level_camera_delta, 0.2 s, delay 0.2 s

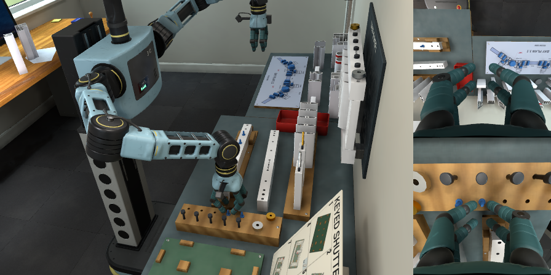R -13 791 803, 0 100 0, -96 0 29, 15, tips 19 -16 131, 19 15 131, -19 15 131, -19 -16 130. L 157 544 1437, 0 100 0, 29 0 96, 22, tips 19 19 131, 19 -19 131, -19 -19 131, -19 19 131. Base. Camera 834, -6 56 83, 99 10 0

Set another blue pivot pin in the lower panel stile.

R500502500500500500485t500509500i500493500m500492500r500504500 L500500500500500500501t500500500i500499500m500500500r500500500 B500500500
